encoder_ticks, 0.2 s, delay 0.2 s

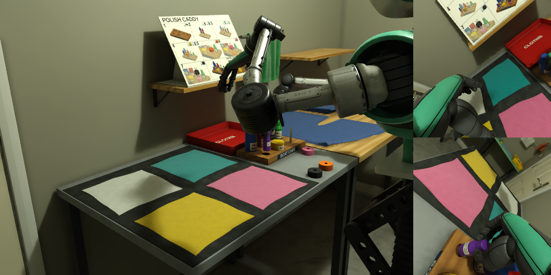R joints 62 37 -58 69 94 -69 -73, 577 -157 916, 17 0 -99, 2 100 0, 15, tips 15 32 124, 21 61 125, 4 63 125, -13 56 122, -28 59 110. L joints 73 30 -50 107 45 -104 53, 522 85 1136, 0 0 -100, -100 0 0, 96, tips 15 12 123, 21 -106 124, 4 -106 125, -12 -107 122, -28 -104 102. Torso joints 310. Base. Camera -217 1057 1365, 65 -70 -30, -74 -67 -3
2753,2466,1393,2837,3116,1264,1219,15,15,32,124,21,61,125,4,63,125,-13,56,122,-28,59,110,2884,2387,1480,3260,2555,869,2653,96,15,12,123,21,-106,124,4,-106,125,-12,-107,122,-28,-104,102,310,0,0,2048

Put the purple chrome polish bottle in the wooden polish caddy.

2743,2464,1392,2832,3111,1276,1209,0,16,46,120,21,53,123,4,57,123,-13,57,122,-28,59,110,2884,2387,1481,3261,2555,869,2653,96,15,12,123,21,-106,124,4,-106,125,-13,-107,122,-28,-104,102,310,0,0,2048
